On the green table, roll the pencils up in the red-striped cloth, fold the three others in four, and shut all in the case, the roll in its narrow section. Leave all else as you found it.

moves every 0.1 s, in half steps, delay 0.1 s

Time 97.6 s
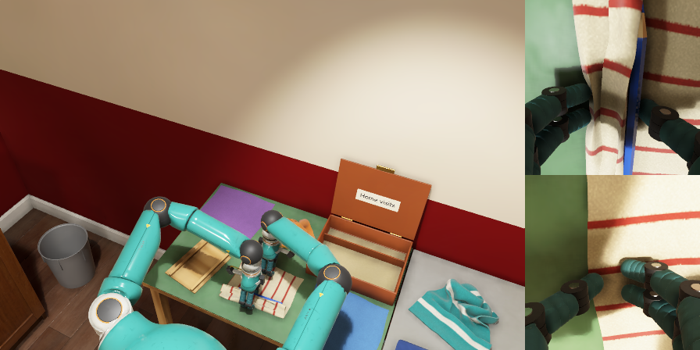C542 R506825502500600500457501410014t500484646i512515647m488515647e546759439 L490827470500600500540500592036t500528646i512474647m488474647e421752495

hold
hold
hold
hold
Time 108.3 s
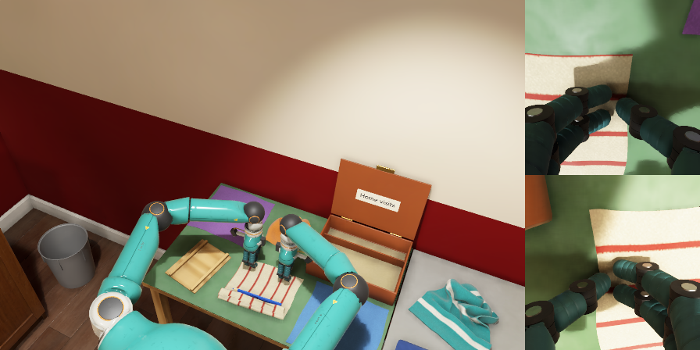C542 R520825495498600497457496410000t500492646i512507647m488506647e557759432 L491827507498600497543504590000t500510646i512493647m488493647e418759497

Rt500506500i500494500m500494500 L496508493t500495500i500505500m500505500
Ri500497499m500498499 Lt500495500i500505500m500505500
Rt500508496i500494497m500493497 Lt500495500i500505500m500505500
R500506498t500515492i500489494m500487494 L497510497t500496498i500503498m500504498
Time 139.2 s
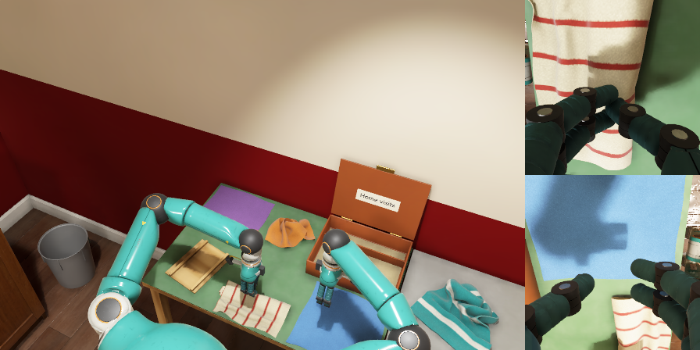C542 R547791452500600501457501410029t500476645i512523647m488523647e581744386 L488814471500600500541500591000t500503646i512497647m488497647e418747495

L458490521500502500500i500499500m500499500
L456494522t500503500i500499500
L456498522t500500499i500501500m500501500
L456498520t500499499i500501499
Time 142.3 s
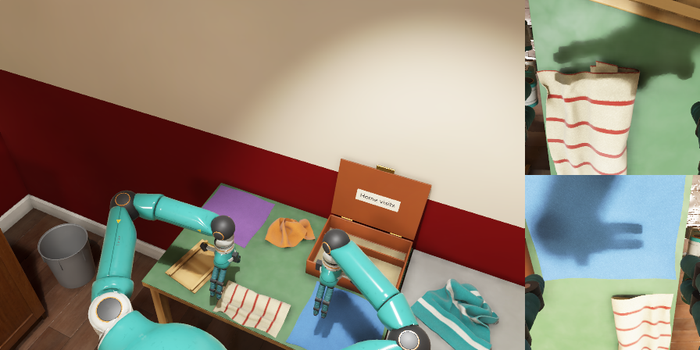C542 R547791452500600501457501410126t500428647i512571648m488571648e581744386 L470811480500600500543500590126t500576645i512426646m488426647e397747497

hold
Rt500502499i500498499m500497499 Lt500496500i500504500m500504500
R494504501t500511500i500489500m500488500 Lt500488500i500512500m500512500
R487508503t500512500i500489500 L500502500t500488500i500512500m500512500
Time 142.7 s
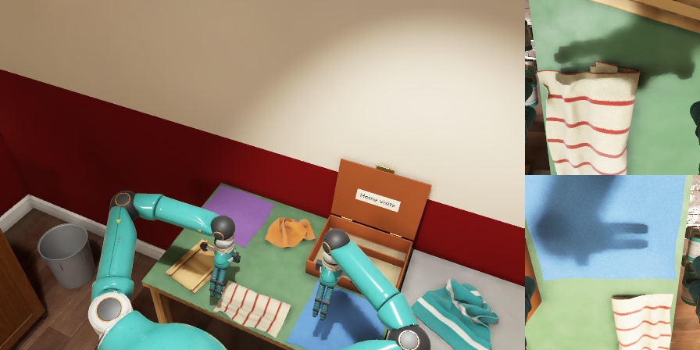C542 R546792452500600501457501410123t500429646i512569647m488569647e581744386 L470811480500600500543500590122t500571646i512431647m488431647e397747497

R480514506t500511499i500489499m500489499 Lt500489500i500511500m500511500e500494498
R476518507t500507499i500490499m500490499 L500504500t500492500i500511500m500511500
R471522508t500506500i500489500m500489500 Lt500494500i500511500m500511500
R470522507t500505500i500488500m500488500 L500504500t500495500i500511500m500511500
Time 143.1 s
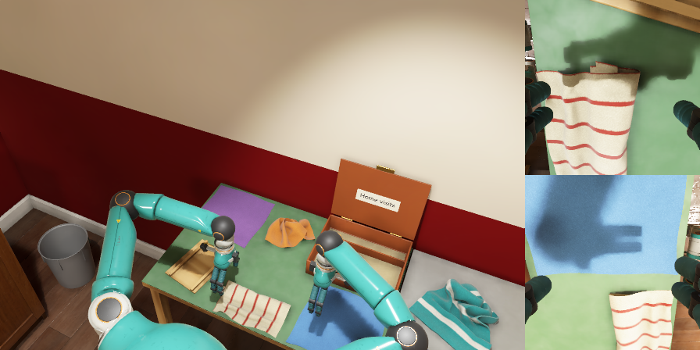C542 R541795453500600501457501410097t500441646i512555646m488555646e580745389 L470812480499600500543500590095t500558646i512446647m488445647e397747497

R470522507t500506500i500494500m500495500 L500504500t500494500i500504500m500509500
R471520508t500507500i500495500m500495500 L500504500t500493500i500505500m500504500
R471520508t500508500i500496500m500496500 L500504500t500492500i500504500m500504500
R471522508t500499500i500498500m500498500 Lt500502500i500501500m500501500
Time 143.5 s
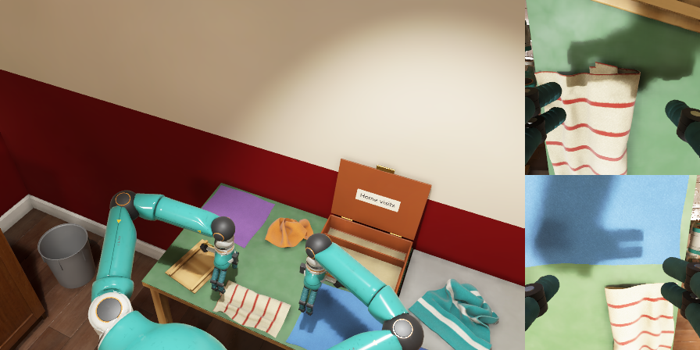C542 R535800455500600501457501410082t500449646i512548647m488548647e579746394 L470813480499600500543500590081t500551646i512452647m488453647e397747497

R470522507t500503500i500493500m500493500 L500504500t500499500i500504500m500505500
R470520507t500503500i500498500m500499500 Lt500497500i500502500m500501500
R471520508t500505500i500499500e491498522 L500504502t500494500
R471520508t500504500i500498500m500498500 Lt500497500i500502500m500501500
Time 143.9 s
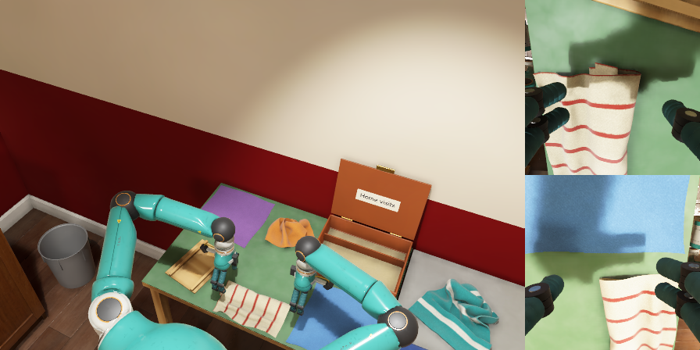C542 R528805456501600500457501410075t500452646i512544647m488544647e577747400 L469814480499600500543500590076t500549646i512455647m488456647e397748497

R470520507t500508500i500494500m500493500 L500504500t500494500i500505500m500505500
R470522507t500501500i500501500m500501500 L502504500t500500499i500501500m500501500
R471522508 L502504500t500499500i500499500m500498500
R471520508 L500504502t500501500m500497500
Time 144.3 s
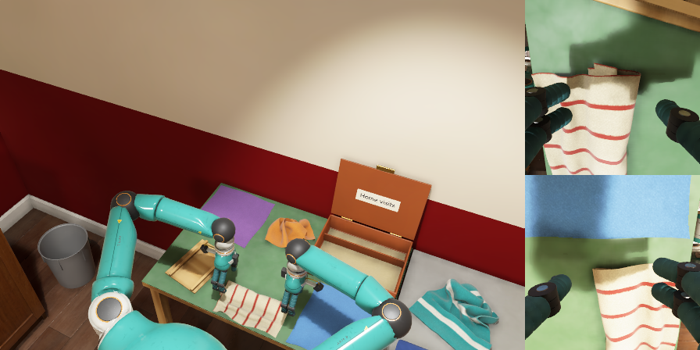C542 R522809458501600501457501410070t500455646i512543647m488543647e575748406 L470814480500600500543500590071t500546645i512457647m488457647e397748497

R474518506m500502500
R476518507 L500502500
R480514506 L500502500
R487510503 L500502500
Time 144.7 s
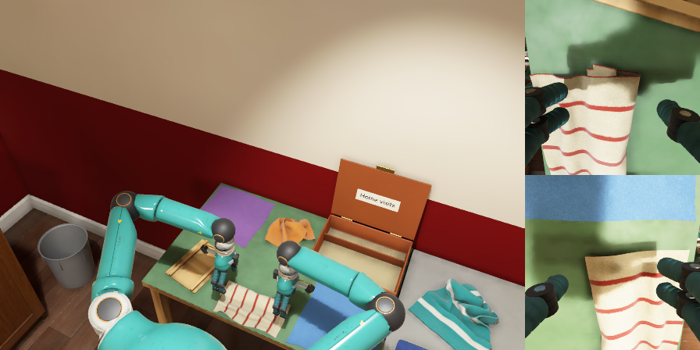C542 R517813460501600501457501410073t500454646i512544647m488545647e573750410 L470815480500600500543500590073t500546646i512456647m488456647e397748497

R494504501
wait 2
Li500499500
Lt500504501i500496501m500496501
Lt500512502i500490501m500490501
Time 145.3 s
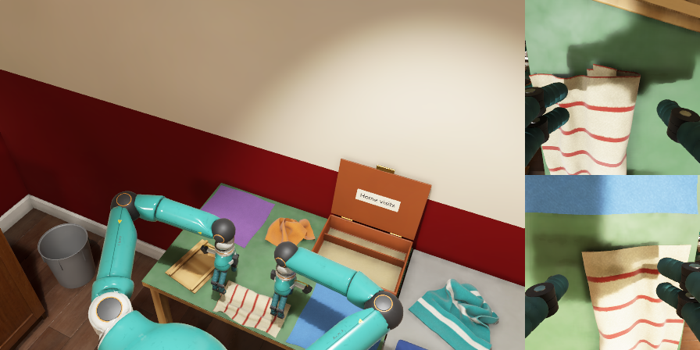C542 R516814460501600501457501410073t500454646i512545647m488545647e572750411 L470815480500600500543500590075t500547646i512455647m488455647e397748497

Lt500522501i500479501m500479501
Lt500522500i500479500m500479500
Lt500517498
Li500491499m500490499
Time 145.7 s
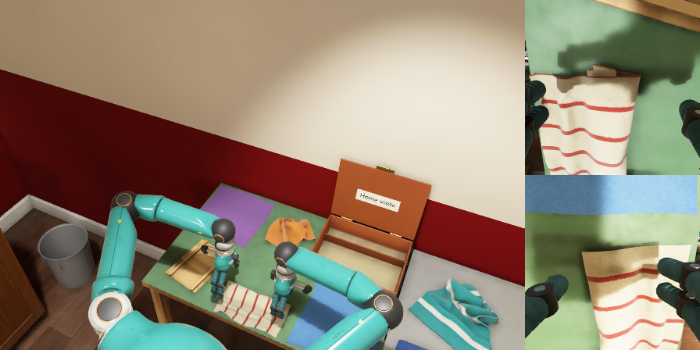C542 R516814460501600501457501410073t500454646i512545647m488545647e572750411 L470815480500600500543500590121t500571647i512433648m488433648e397748497

Lt500503499i500493499m500493499
Lt500502499i500495499
hold
Rt500496501i500504501m500504501
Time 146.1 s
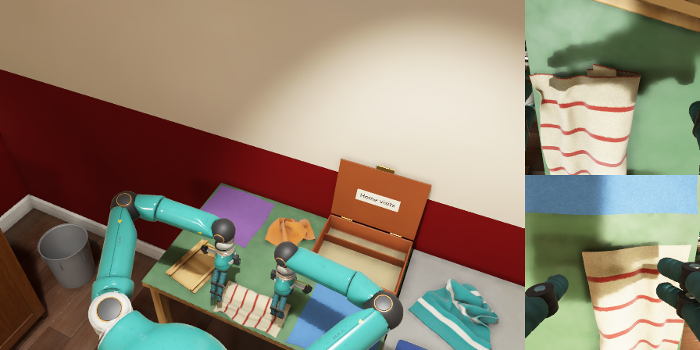C542 R516814460501600501457501410073t500454646i512545647m488545647e572750411 L470815480500600500543500590126t500575646i512426647m488426647e397748497

Rt500491502i500513502m500511502
Rt500478501i500521501m500522501
Rt500475499i500521500m500523499
Rt500483499m500515499
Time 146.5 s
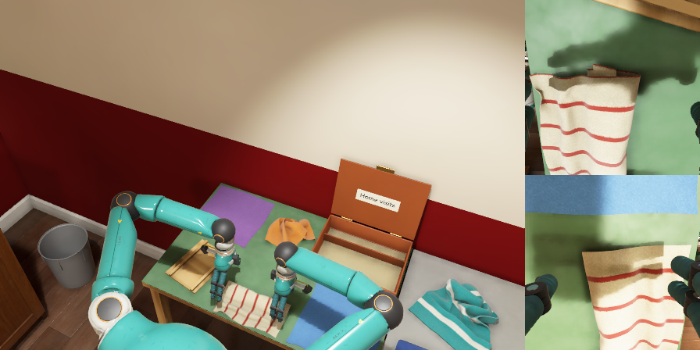C542 R516814460501600501457501410112t500434647i512563648m488564648e572750411 L470815480500600500543500590126t500575645i512426647m488426647e397748497

Rt500492499i500511498m500510498
Rt500495499i500506499
hold
Rt500502499i500497500m500497500 Lt500496500i500503500m500504500
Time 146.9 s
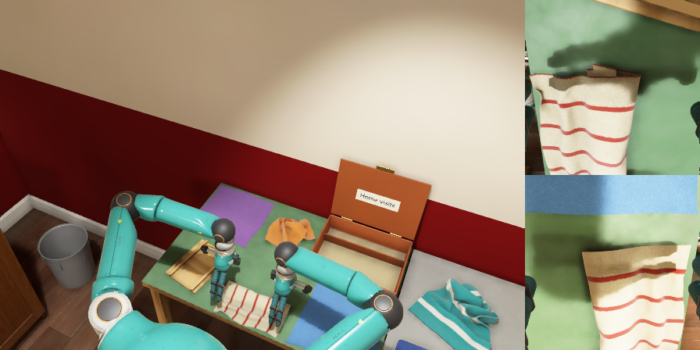C542 R516814460501600501457501410126t500424646i512574647m488574647e572750411 L470815480500600500543500590126t500575645i512426647m488426647e397748497

R498500501t500513500i500488500m500488500 L502502499t500488500i500512500m500512500
R495502503 L505502497t500488500
R493502504t500510499i500490499m500489499 L510502494t500489500i500510499m500510499
R491502504t500507499i500490499m500489499 L512502493t500493500i500510499m500510499
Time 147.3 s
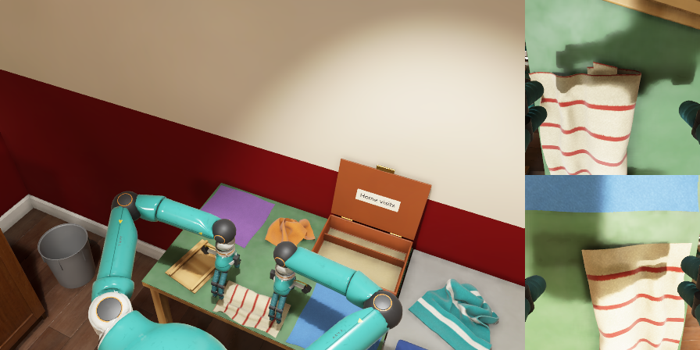C542 R515814460501600501457501410107t500437646i512562647m488561647e572750412 L471815479499600500543500590107t500562646i512438647m488438647e398749497

R491502504500498502500t500506500i500489500m500489500 L514502493t500494500i500511500m500510500
R490502506t500506500i500488500m500488500 L514502493t500495500i500512500m500511500
R488502505t500506500i500489500m500494500 L514502493t500494500i500511500m500512500
R488502505t500507500i500495500m500495500 L514504493t500493500i500505500m500504500
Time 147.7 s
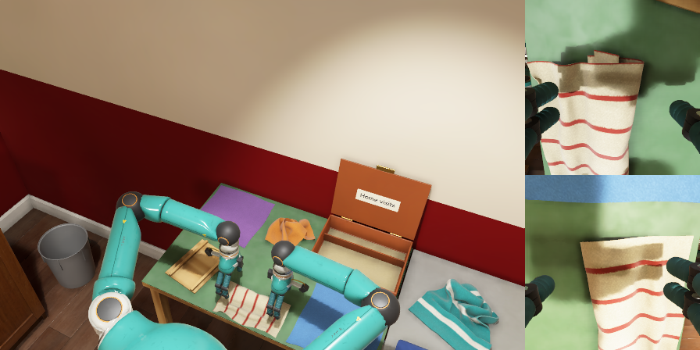C542 R513814461500600500458500409087t500444646i512548647m488548646e571751414 L474816478499600500543500590087t500555646i512451647m488451647e402749497

R490502506t500508500i500496500m500496500 L514504491t500492500i500505500m500504500
R491502504t500509500m500496500e492494508 L514504491t500492500m500503500
R491502504t500501500i500495500m500496500 L514502493t500501500i500504500
R489504504500498500500t500499500i500499500m500499500 L514502493t500501500i500501500m500502500
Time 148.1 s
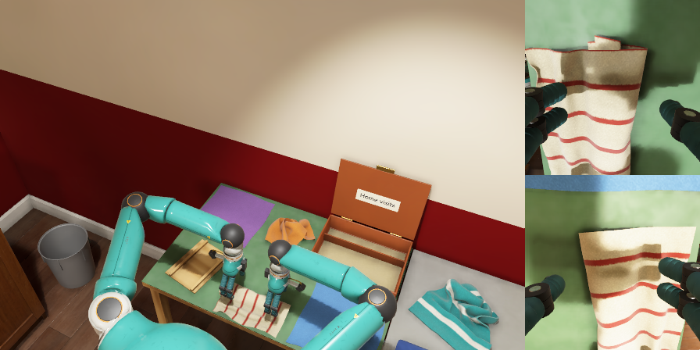C542 R511815462500600500458500409075t500453646i512544647m488544646e569750416 L477817476499600500543500590075t500548646i512456647m488455647e406749497

R491506504t500502500 L514504493t500497500
R491506504t500505500i500496500m500495500 L514506493t500496500i500503500m500503500
R491508504t500502500i500501500m500500501 L512510493t500498500i500499500m500501500
R493512504t500503500i500497500m500497500 L507512496t500498500i500502500m500502500
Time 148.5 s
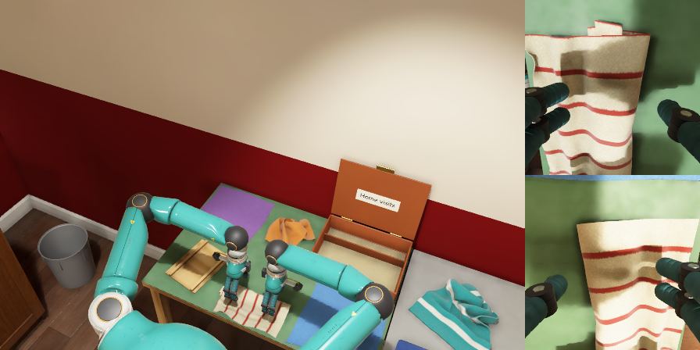C542 R508816463500600500459500409070t500455646i512542647m488542647e568751418 L480818474499600500543500590071t500546646i512457647m488457647e409750497

R495514503t500501500i500502500m500502500 L504514499t500494500i500504500m500504500
R498514501 L502516499t500499500i500501500m500500499
R500514500 L502514499i500498500m500498500
R500514500 L500512500
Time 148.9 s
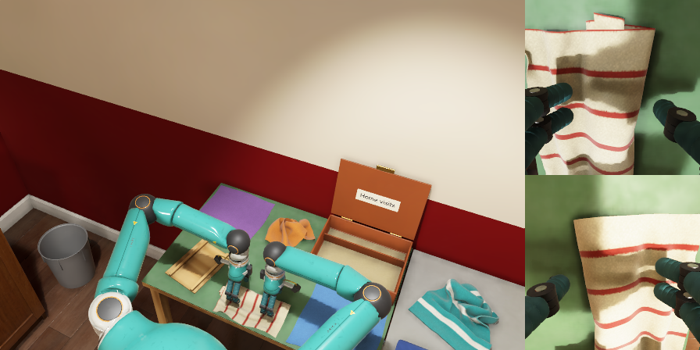C542 R508819464500600500459500409071t500455646i512543647m488543647e567753419 L480821474499600500543500590068t500544646i512459647m488458646e410752498

R500510500 L500510500
R500506500 L500508500
R500504500
hold
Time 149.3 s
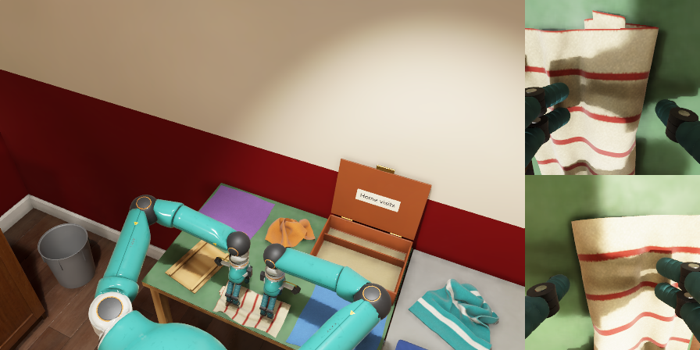C542 R508821464500600500459500409071t500455646i512544647m488543647e567754419 L480823474499600500543500590071t500545646i512457647m488456647e410753498

hold
hold
R500504500 L500504500
R500508500 L500510500
R499514498 L500514500
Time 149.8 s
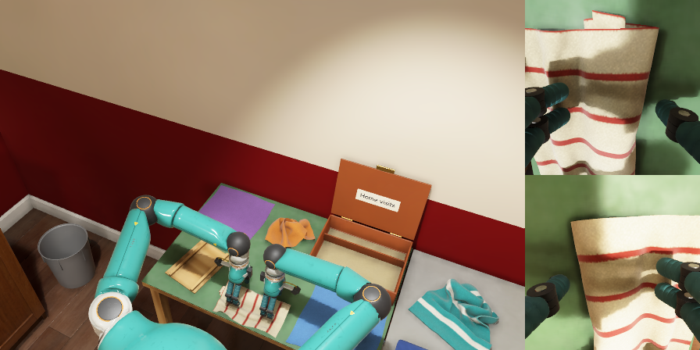C542 R508822464500600500459500409071t500455646i512544647m488543647e568754419 L480824474499600500543500590071t500545646i512457647m488456647e410753498

R499518498 L500516500
R500514500 L500514500
R500508500 L500510500
R500504500
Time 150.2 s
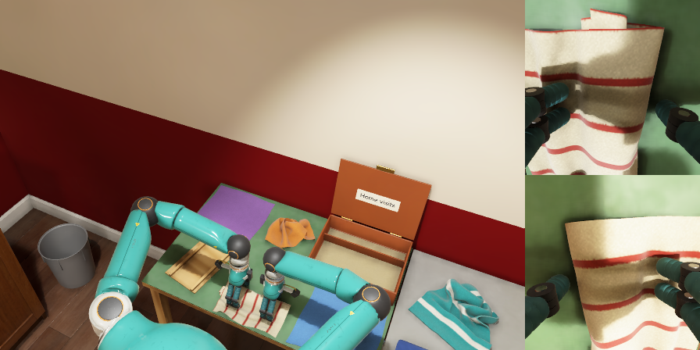C542 R508825464500600500459500409071t500455646i512544647m488543647e568756420 L480827474500600500543500590071t500545646i512457647m488456647e411755498

hold
hold
Rt500503495i500496494m500496494 Lt500497495i500504494m500504494
Rt500508491i500488484m500489484 Lt500492491i500512484m500512484
Rt500511485m500489485 Lt500489486
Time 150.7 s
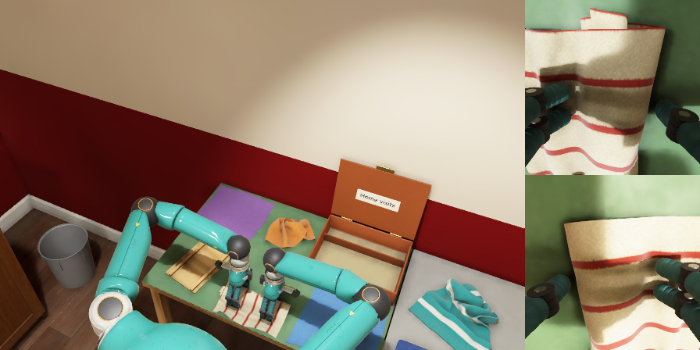C542 R508825464500600500459500409062t500459642i512538641m488538641e568756420 L480827474500600500543500590062t500541642i512462641m488462641e411755498

Rt500510490i500497496m500497496 Lt500490489i500505494m500505494
Rt500503499i500502503 Lt500496498i500498503m500498503
Rt500495504i500498498m500498498 Lt500504503i500502498m500502498
Rt500497499 Lt500503500
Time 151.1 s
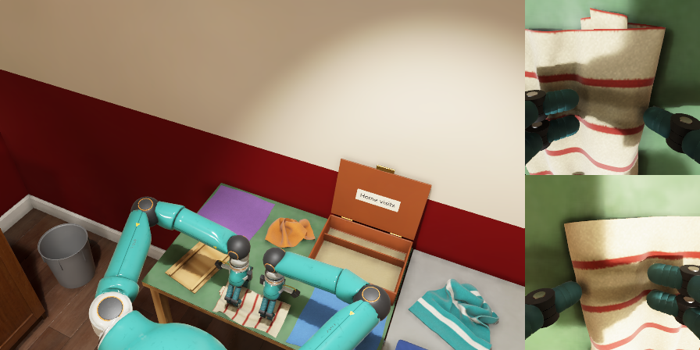C542 R508825464500600500459500409050t500466635i512534636m488534635e568756420 L480827474500600500543500590049t500533635i512467635m488467635e411755498

Rt500501494i500497495m500497495 Lt500499495i500503495m500503495
Rt500504495i500502500m500502500 Lt500496496i500498500m500498500
Rt500505497i500499499m500498499 Lt500495496i500501499m500501499
Rt500501499i500499500m500499500 Lt500499499i500501500m500501500
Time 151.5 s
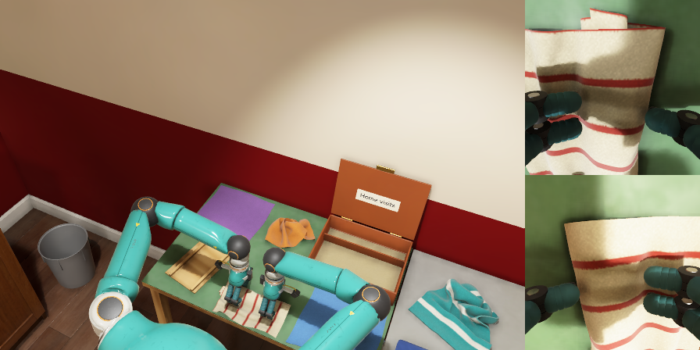C542 R508825464500600500459500409046t500468630i512531632m488531632e568756420 L480827474500600500543500590045t500532630i512469631m488469631e411755498

Rt500499501i500500499m500499499 Lt500501501i500502499m500503499
Rt500505499i500496499m500496499 Lt500501500i500500501m500500499
Rt500501500i500500499m500500499 Lt500499499i500499500m500499500
Lt500499499m500499500
Rt500498500i500501500m500502500
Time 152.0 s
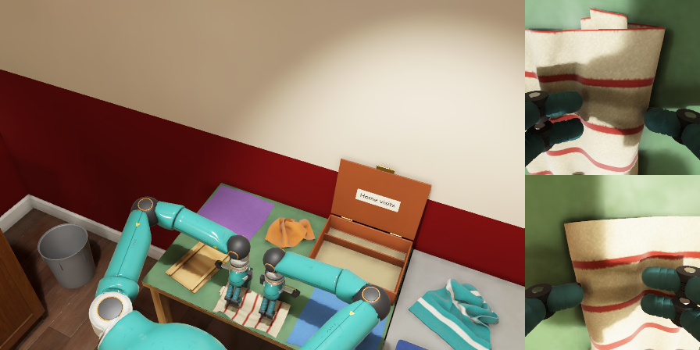C542 R508825464500600500459500409042t500470630i512529630m488529630e568756420 L480827474500600500543500590044t500531629i512470631m488470630e411755498

hold
Rt500498500i500502501m500502501 Lt500501500i500499500m500498500
R501500502 L501500502
R503502505 L503500505
R503502507 L503502507
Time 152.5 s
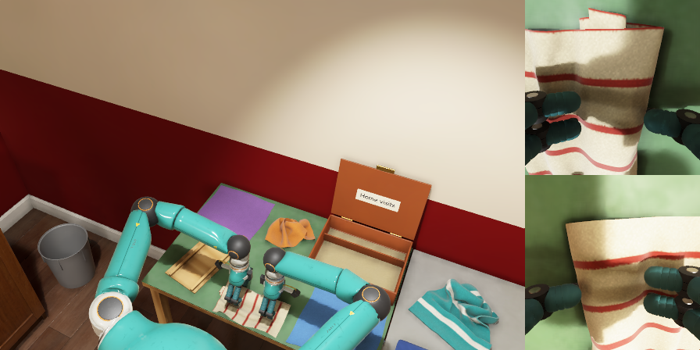C542 R508825464500600500459500409046t500468630i512531631m488531631e568756420 L481827475500600500543500590046t500532629i512469631m488469630e411755498

R503504507 L503504507
R503506505 L503506505
R501510502 L501510502
R500510500 L498512500
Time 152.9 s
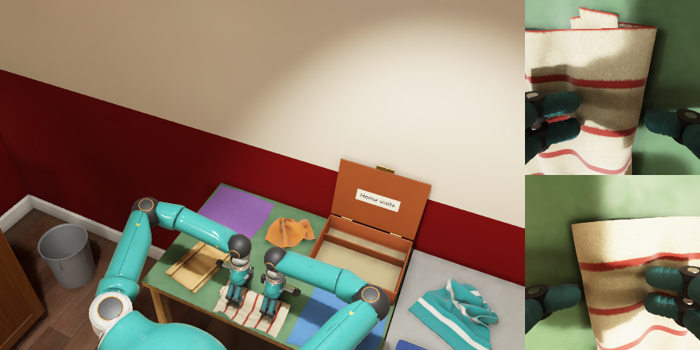C542 R508826465500600500459500409046t500468630i512531631m488531631e567757420 L481828476499600500543500590046t500532629i512469631m488468630e411756498

R499510498 L499510496
R497508495 L499508496e502496499
R497508495e500498500 L499508496
R499506498e498496501 L499506498
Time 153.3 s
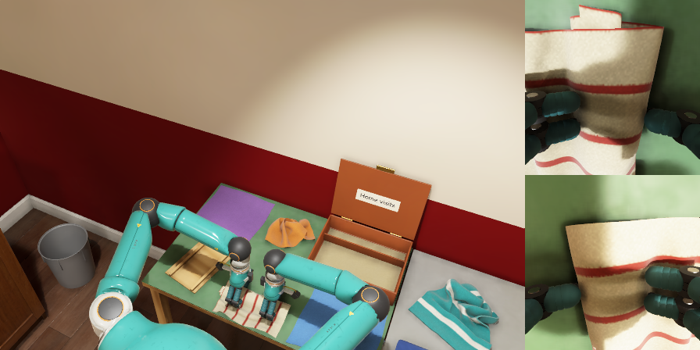C542 R508828464500600500459500409046t500468630i512531631m488531631e567758420 L481830475499600500543500590046t500532629i512469631m488468630e411756498

R500504500e500498500 L499504498
R500504498
hold
hold
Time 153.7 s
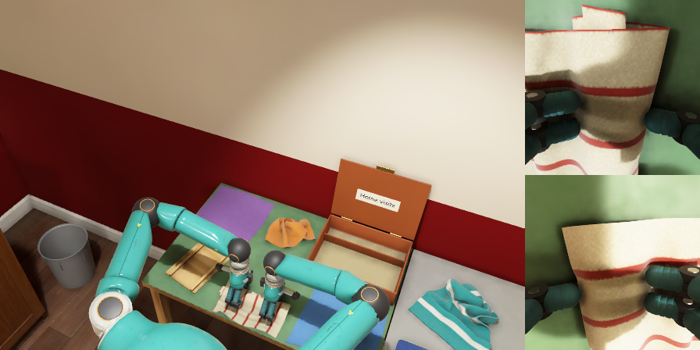C542 R508829464500600500459500409046t500468630i512531631m488531631e567757420 L481831475500600500543500590046t500532629i512469631m488468630e411756498

hold
hold
hold
L500502500
R500502500 L500506500
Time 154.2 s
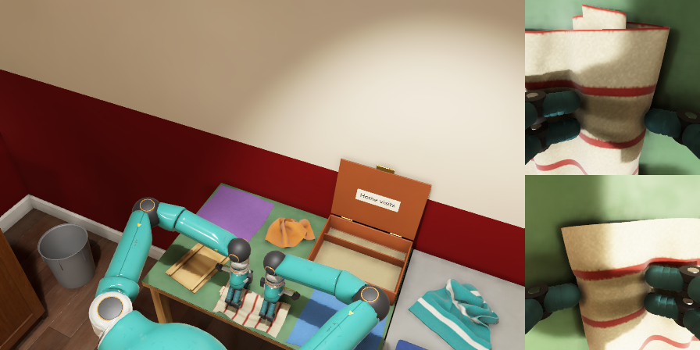C542 R508829464500600500459500409046t500468630i512531631m488531631e567757420 L481831475500600500543500590046t500532629i512469631m488468630e411756498

L500508500
R500502500 L500506500
L500506502
Lm500500501
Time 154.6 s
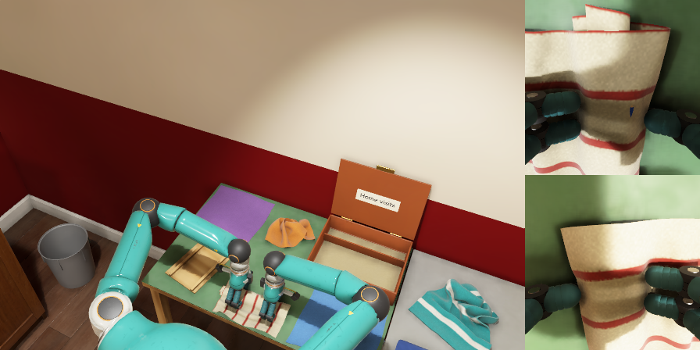C542 R508829464500600500459500409046t500468630i512531631m488531631e567758420 L481831475500600500543500590046t500532629i512469630m488469630e411756498

R500502500 Li500499501
L500506500
Lt500501501
Li500498501m500499502
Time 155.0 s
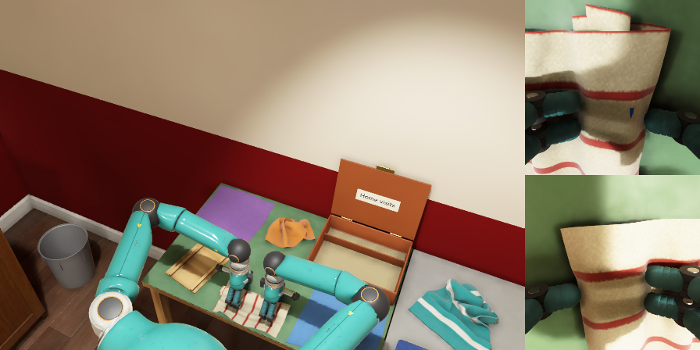C542 R508829464500600500459500409046t500468630i512531631m488531631e567758420 L481831474500600500543500590046t500532629i512469630m488469630e411756498

hold
hold
hold
Lm500499502
